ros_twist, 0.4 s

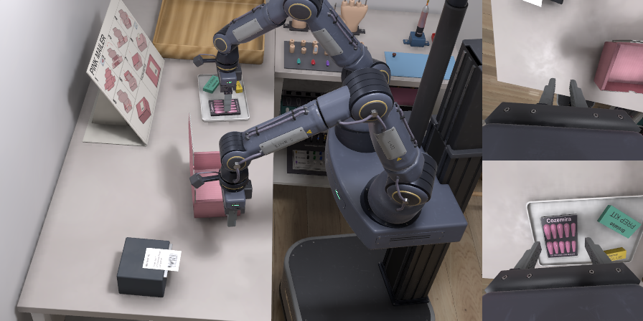R 443 -353 44, 0 0 -100, 0 -100 0, 83. L 506 206 136, 0 0 -100, -2 -100 0, 26. Base. Camera 705 1253 1393, -14 -69 -71, -99 15 5

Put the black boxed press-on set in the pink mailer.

right_twist: {linear: {x: 0.000, y: 0.000, z: -0.057}, angular: {x: -0.01, y: -0.01, z: 0.00}}
right_gripper: {position: 0.078}
left_twist: {linear: {x: 0.000, y: 0.000, z: 0.000}, angular: {x: 0.00, y: 0.00, z: 0.00}}
left_gripper: {position: 0.026}
cmd_vel: {linear: {x: 0.000, y: 0.000}, angular: {z: 0.000}}
